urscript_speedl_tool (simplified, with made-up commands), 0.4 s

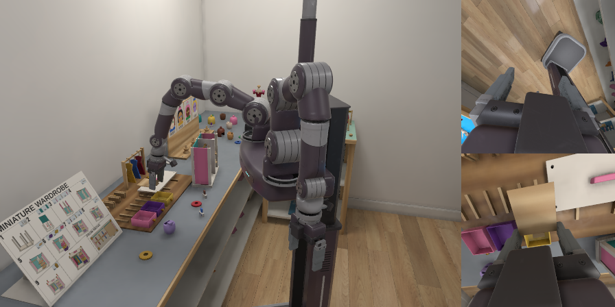R -353 768 1512, -13 99 4, 25 0 97, 73. L 209 667 850, 0 100 0, -48 0 88, 94. Base. Camera 867, 0 38 93, 100 1 0

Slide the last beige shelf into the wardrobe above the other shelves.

right: speedl(in_tool([-0.151, 0.065, -0.169, 0.01, -0.01, -0.02]), a=5)
right: rq_move(84)
left: speedl(in_tool([0.000, 0.000, 0.000, 0.00, 0.00, 0.00]), a=5)
left: rq_move(0)
set_base([0.000, 0.000, 0.000])
